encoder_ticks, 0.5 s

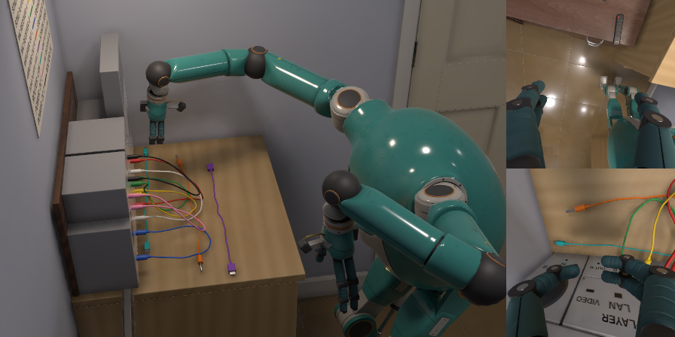R joints 97 85 -64 74 83 -93 -71, 576 -518 153, 10 -22 -97, 13 97 -21, 27, tips 0 -23 130, 12 21 131, -12 22 130. L joints 111 101 -55 123 -60 105 -35, 366 311 262, 0 0 -100, 0 -100 0, 126, tips 0 75 145, 12 -74 147, -12 -74 147. Torso joints 402. Base. Camera 847 1272 1305, -25 -77 -58, -95 31 -1
3153,3015,1323,2887,2987,989,1235,27,0,-23,130,12,21,131,-12,22,130,3314,3195,1426,3442,1360,3243,1645,126,0,75,145,12,-74,147,-12,-74,147,402,0,0,2048

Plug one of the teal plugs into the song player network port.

3077,2963,1238,2724,2890,1127,1134,27,0,-23,130,12,22,131,-12,22,130,3311,3195,1423,3444,1358,3240,1644,126,0,75,145,12,-74,147,-12,-74,147,403,0,0,2048
